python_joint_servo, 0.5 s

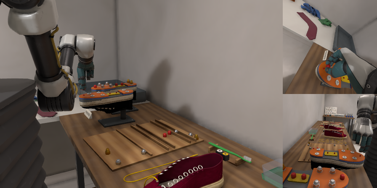R joints 26 0 100 7 -89 -10, 551 -208 198, 0 0 -100, 98 21 0, 8, tips 15 35 125, 24 56 126, 6 58 125, -10 43 56, -22 42 51. Torso joints 419. Base. Camera -530 -368 418, 97 -10 -24, -10 -99 -1
arm.servo_j([0.456, -0.001, 1.745, 0.124, -1.557, -0.169])
arm.gripper.move(0.008)
arm.move_thumb(0.015, 0.035, 0.125)
arm.move_index(0.024, 0.056, 0.126)
arm.move_middle(0.006, 0.058, 0.125)
arm.move_ring(-0.010, 0.043, 0.056)
arm.move_little(-0.022, 0.042, 0.051)
torso.move(0.419)
base.move(0.000, 0.000, 0.000)

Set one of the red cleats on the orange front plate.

arm.servo_j([0.447, 0.000, 1.752, 0.126, -1.555, -0.169])
arm.gripper.move(0.000)
arm.move_thumb(0.015, 0.046, 0.121)
arm.move_index(0.023, 0.051, 0.123)
arm.move_middle(0.006, 0.052, 0.122)
arm.move_ring(-0.011, 0.042, 0.056)
